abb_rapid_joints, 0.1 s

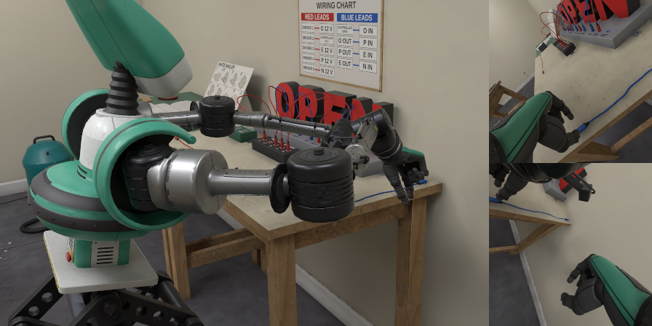R joints 107 56 -93 98 66 -57 14, 637 -229 125, 18 -26 -95, 86 51 3, 11, tips 15 28 124, 15 65 125, 7 43 74, -10 41 66, -21 39 60. L joints 101 -2 -97 53 67 -113 135, 597 42 55, -1 4 -100, -9 -99 -4, 11, tips 15 -28 124, 15 -65 125, 6 -44 74, -10 -40 66, -21 -39 59. Torso joints 178. Base. Camera -147 -1044 578, 41 86 -31, 89 -44 -6
T_ROB_R: MoveAbsJ [107.5,55.5,-93.3,98.5,66.3,-57.0,14.5], vmax, fine, tool0;
T_ROB_R: g_MoveTo 10.7;
T_ROB_R: Set_thumb [15.3,28.3,124.2];
T_ROB_R: Set_index [15.5,64.7,125.0];
T_ROB_R: Set_middle [6.6,43.4,74.0];
T_ROB_R: Set_ring [-10.0,40.7,66.4];
T_ROB_R: Set_little [-21.0,39.1,59.8];
T_ROB_L: MoveAbsJ [100.8,-2.1,-96.9,52.6,66.9,-113.4,135.0], vmax, fine, tool0;
T_ROB_L: g_MoveTo 11.1;
T_ROB_L: Set_thumb [15.3,-28.4,123.8];
T_ROB_L: Set_index [15.5,-65.4,125.3];
T_ROB_L: Set_middle [6.3,-43.6,74.0];
T_ROB_L: Set_ring [-10.1,-40.4,66.0];
T_ROB_L: Set_little [-21.5,-39.2,59.4];
Set_torso [178.4];
Set_base [0.0,0.0,0.0];

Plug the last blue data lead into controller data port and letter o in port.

T_ROB_R: MoveAbsJ [107.5,55.7,-93.3,98.6,66.3,-57.0,14.4], vmax, fine, tool0;
T_ROB_R: g_MoveTo 10.8;
T_ROB_R: Set_thumb [15.5,28.3,124.2];
T_ROB_R: Set_index [15.4,65.0,125.0];
T_ROB_R: Set_middle [6.5,43.0,73.5];
T_ROB_R: Set_little [-21.6,38.8,60.0];
T_ROB_L: MoveAbsJ [100.8,-2.2,-96.9,52.6,66.9,-113.5,135.0], vmax, fine, tool0;
T_ROB_L: g_MoveTo 11.3;
T_ROB_L: Set_thumb [15.4,-28.2,123.9];
T_ROB_L: Set_index [15.4,-65.7,125.3];
T_ROB_L: Set_middle [6.7,-43.8,73.4];
T_ROB_L: Set_ring [-10.1,-40.4,66.2];
T_ROB_L: Set_little [-21.3,-39.2,60.0];
